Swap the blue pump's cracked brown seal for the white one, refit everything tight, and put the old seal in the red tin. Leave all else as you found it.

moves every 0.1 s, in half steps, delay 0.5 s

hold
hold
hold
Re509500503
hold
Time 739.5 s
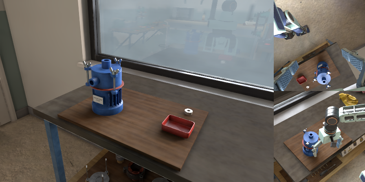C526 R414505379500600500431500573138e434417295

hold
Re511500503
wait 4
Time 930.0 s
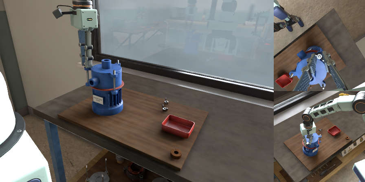C526 R456556422500600500458500591023e452436350

R500500500500620500500
R500500500500604500500
R500500500500518500500
R500500500499428499524
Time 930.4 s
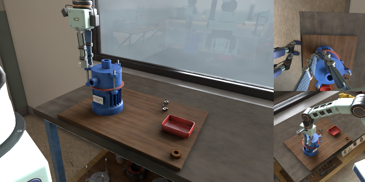C526 R456556422500600500544500590023e445437350

R501500501500390497500
R500500500500384500500
R500500500500382500500
R500500500500382500500
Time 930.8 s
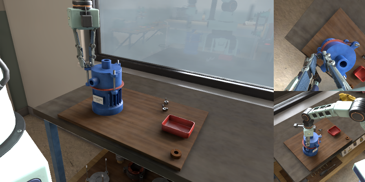C526 R456556422500600500586500550023e440437351

R500500500500380500500
R500500500500382500500e542500497
R500500500500384500500
R500500500500380500500
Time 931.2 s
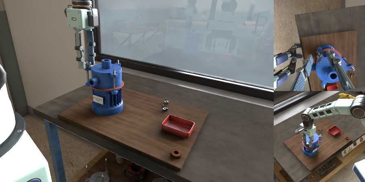C526 R456556423500600500519500598048e447436350

R499500499500382500500
R500500500500382500500
R501500499500380500500
R500500500500384500500
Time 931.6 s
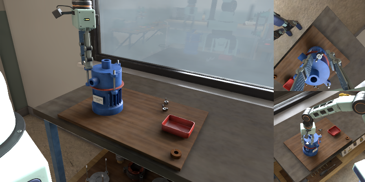C526 R456556423500600500434500575047e455436350

R500500500500382500500
R500500500501380499500
R500502500501382499500
R499502499499384499500
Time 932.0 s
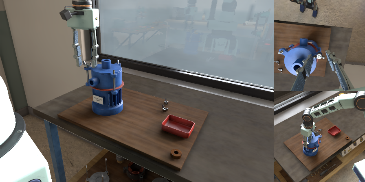C526 R456556422500600500400500495048e463437349

R500500500499382499500
R501500501500382500500
R500500500500380500500
R500500500500382500500
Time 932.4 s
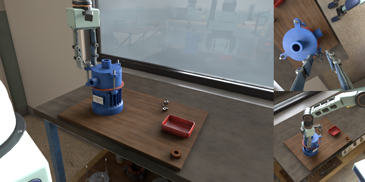C526 R456556422500600501441500419047e470439349

R500500500500382500500
R500500500500382500500
R500500500500382500500
R500500500500384500500
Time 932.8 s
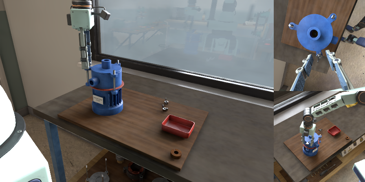C526 R456556422500600500526500404047e478442349

R500500500500380500500
R500500500500390500476
R500502500500434500500
R500502500500476500500
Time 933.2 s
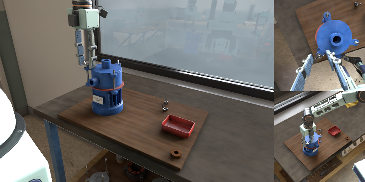C526 R456556422500600500596500471047e486447350

R500500500
hold
hold
hold
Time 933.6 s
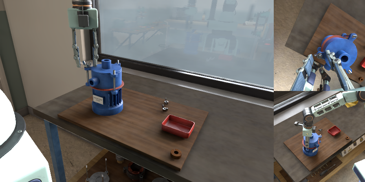C526 R456556422500600500594500533037e492452350

hold
R500500500500550500500
R500500500500598500500e476480499
R500500500500614500500
R500500500500614500500
R499500499500614500500
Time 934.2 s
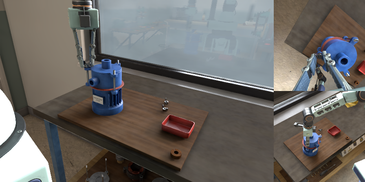C526 R456556422500600500594500534024e492452350

R500500500500616500500
R500500500500616500500
R500500500500616500500
R500500500500614500500
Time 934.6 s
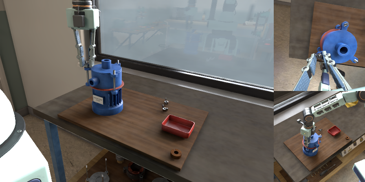C526 R456556422500600500595500467024e486447350

R500500500500618500500
R500500500500614500500
R500500500500614500500
R500500500500614500500
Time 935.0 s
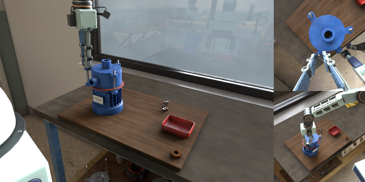C526 R456556422500600500535500406024e478442349

R500500500500614500500
R500500500500616500500
R500500500500614500500
R500500500499616501500
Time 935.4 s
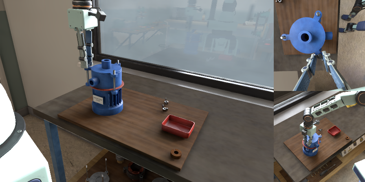C526 R456556422500600500450500413024e470439349

R500500500499616501500
R500500500500614500500
R500500500500614500490
R500500500500616500490
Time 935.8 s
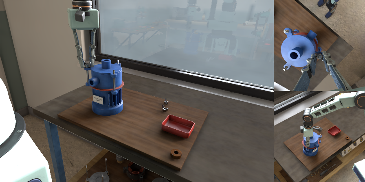C526 R456556422500600500400500493024e462437349

R500500500500616500490
R499498499500616500491
R499498499500616500500
R499498499500614500500
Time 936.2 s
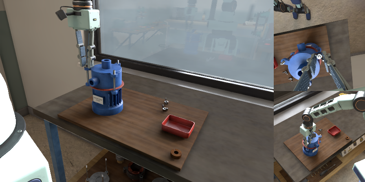C526 R456556422500600500423500564024e455437350

R500498500500616500500
R499498501500616500500
R499498501500614500500
R499498501500614500500
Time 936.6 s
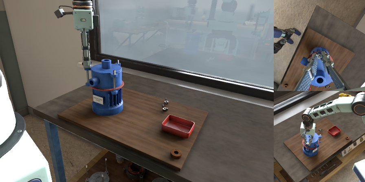C526 R456557422500600500500500600017e448436350

R499498501500610500500
R499498501500592500500
R500498500499568501500
R500500500500558503500e462514505
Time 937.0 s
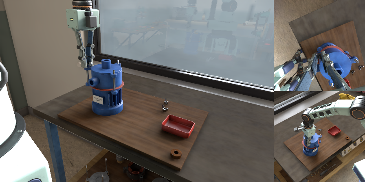C526 R456557422500600500583500555016e440437351

R500500500500556500500e428528508
R499500501500538500500e435528506
hold
hold
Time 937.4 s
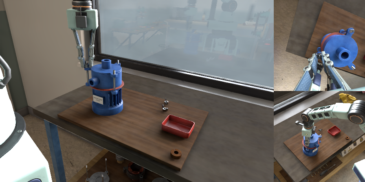C526 R456557422501600500600499496016e435439352

R499498501501502499518
hold
hold
hold
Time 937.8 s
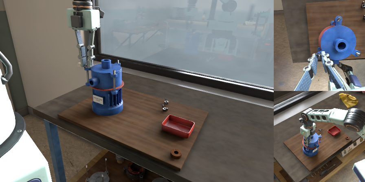C526 R456556423500600500594500465016e424444353

R501500499
R501482499
R501456499499496501500e493490487
R504432499500472500500e488486480
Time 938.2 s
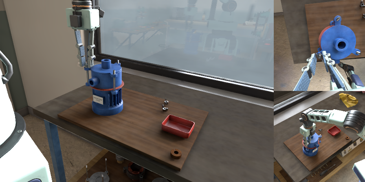C526 R456556423500600501593500464034e423443352

R508418500500440500500e505476474
R528432500499414499500
R555460498499396499500
R578494498500388500500
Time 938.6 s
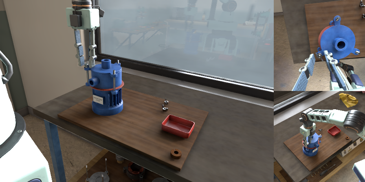C526 R456553423500600500593500464034e423442351

R589520498500388500500
R602540496500386500500
R607554496500390500510
R609562497501394499500
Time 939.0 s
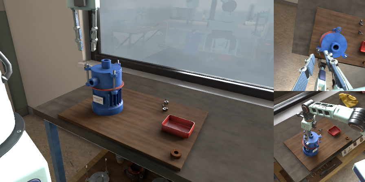C526 R460538422501600500599499514034e429437347

R609564497501394499500
R609562497501396499500
R612564494501396499500
R610566496501394499500
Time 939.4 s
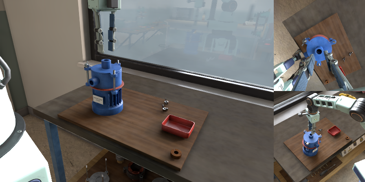C526 R481544421500600500554500584034e445438352

R610566496501392499500
R599574496500392500500
R585586496501390499500
R558592498501398499500
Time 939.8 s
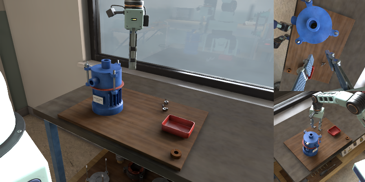C526 R505558420500600500478500598044e465446357

R531590500501410499500
R510568501501434499500
R501544501501460499500
R500522500501480499500
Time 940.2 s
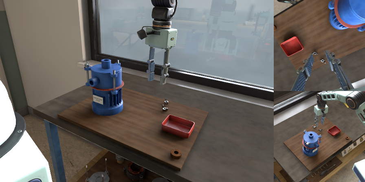C526 R528574419499600499414500551044e486459360

hold
hold
hold
R500518500
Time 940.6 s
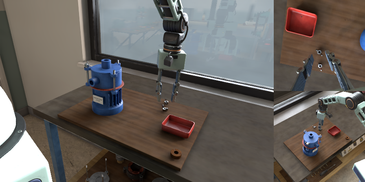C526 R534591419499600500400499494044e494469361

R499534499
R499538499
R499532501501500499464
R500518500
